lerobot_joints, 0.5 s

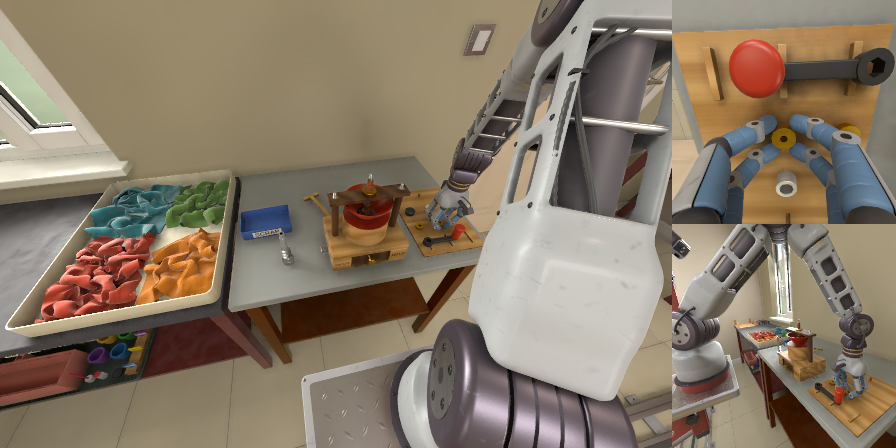R joints 31 42 108 0 30 -121, 750 -278 22, 0 0 -100, 1 100 0, 13, tips 19 -15 146, 18 14 146, -18 14 146, -18 -14 146. Torso joints 372. Camera 304 174 583, 67 -14 -73, -21 -98 0
{"j1.pos": 31.5, "j2.pos": 41.9, "j3.pos": 108.5, "j4.pos": 0.1, "j5.pos": 29.7, "j6.pos": -121.0, "grip.pos": 11, "thumb_x.pos": 18.8, "thumb_y.pos": -15.2, "thumb_z.pos": 146.0, "index_x.pos": 18.4, "index_y.pos": 14.1, "index_z.pos": 146.1, "middle_x.pos": -18.4, "middle_y.pos": 14.1, "middle_z.pos": 146.0, "ring_x.pos": -18.4, "ring_y.pos": -13.8, "ring_z.pos": 146.0, "t1.pos": 371.8}

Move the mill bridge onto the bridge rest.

{"j1.pos": 31.5, "j2.pos": 41.2, "j3.pos": 108.5, "j4.pos": 0.1, "j5.pos": 30.4, "j6.pos": -121.0, "grip.pos": 28, "thumb_x.pos": 18.1, "thumb_y.pos": -29.6, "thumb_z.pos": 147.1, "index_x.pos": 18.4, "index_y.pos": 28.4, "index_z.pos": 147.1, "middle_x.pos": -18.4, "middle_y.pos": 28.5, "middle_z.pos": 147.0, "ring_x.pos": -18.4, "ring_y.pos": -28.4, "ring_z.pos": 146.8, "t1.pos": 371.7}
